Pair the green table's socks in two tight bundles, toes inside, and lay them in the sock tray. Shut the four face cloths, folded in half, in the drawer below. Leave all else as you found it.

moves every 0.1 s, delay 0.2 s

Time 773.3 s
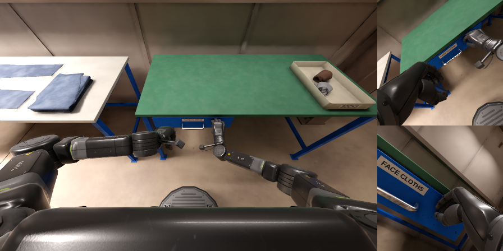C555 R540667369501564577501423564004t515536624i521557625m505554624r487558622l472560610e591615273 L481634318512599498487500401032t515477624i521430625m504430625r487429622l473427609e392589288 E500554

R500501501m499511505
Ri500501501m499511504
Rm499510503
R501500503499499500500m499511504
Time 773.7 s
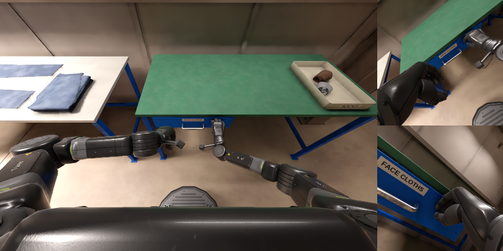C555 R540667369501564577501423564004t515536624i521557625m504554624r487558622l472560610e591615273 L481634318512599498487500401032t515477624i521430625m504430625r487429622l473427609e392589287 E500554

hold
R501499503t500499500i500501499m500512503r500502500l500501500
R501498497t500495500i500504500m500516503r500505500l500504500
R501497489499499500500t500499500i500501500m500514503r500501500l500501500
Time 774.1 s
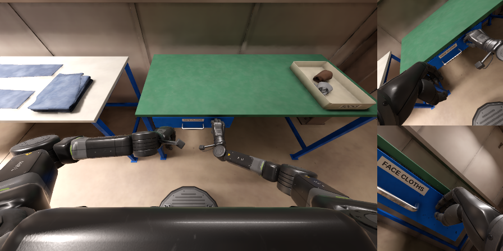C555 R540667369501564577501423564005t515536624i521558626m504556625r487558622l472560610e591615273 L481634318512599498487500401032t515477624i521430625m504430625r487429622l473427609e392589287 E500554

R501493478t500494500i500506500m500518502r500505500l500505500
R501491467t500490500i500510500m500518499r500509500l501508500
R501488459t500485500i500515500m500509498r500512500l500510500
R501486458t500483500i500517500m500506498r500515500l500513500e522495480
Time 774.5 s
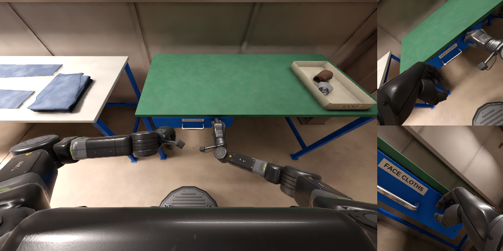C555 R540666364500565576500424565017t515533624i521560625m504571628r487561622l472563610e594615270 L481634318512599498487500401032t515477624i521430625m504430625r487429622l473427609e392589287 E500554

R501484459t500485500i500515500m500505499r500512500l500514500e521493482
R500484461i500509500m500504500r500511500
R500485467l500507499
R500487475
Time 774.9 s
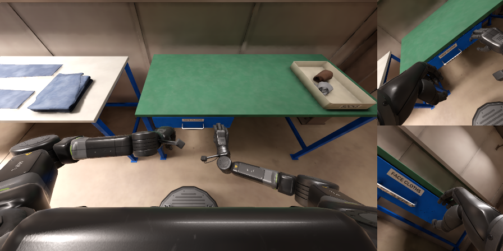C555 R541661349500565576500424565052t515514624i521580626m504582625r487578622l473580610e602613262 L481634318512599498487500401032t515477624i521430625m504430625r487429622l473427609e392589287 E500554

R500492485
R500496494
hold
hold
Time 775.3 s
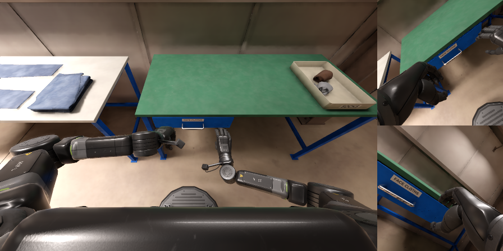C555 R541656339500565576500424565060t515510624i521584626m504584625r487584622l473586609e606612257 L481634318512599498487500401032t515477624i521430625m504430625r487429622l473427609e392589287 E500554

hold
hold
hold
hold
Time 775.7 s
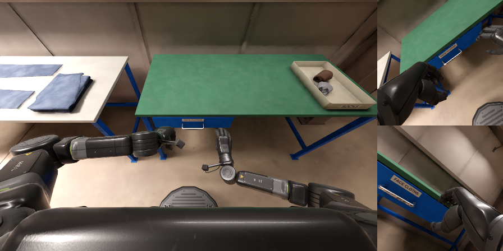C555 R541656339500565576500424565060t515509624i521584626m504584625r487584622l473587609e607612256 L481634318512599498487500401032t515477624i521430625m504430625r487429622l473427609e392589287 E500554

hold
hold
hold
hold
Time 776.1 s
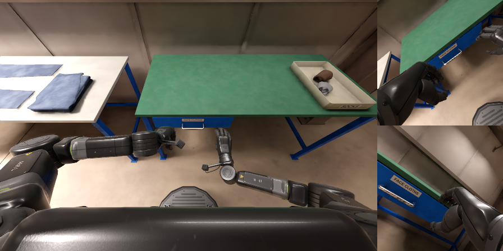C555 R541656339500565576500424565060t515509624i521584626m504584625r487584622l473587609e607612257 L481634318512599498487500401032t515477624i521430625m504430625r487429622l473427609e392589287 E500554

done
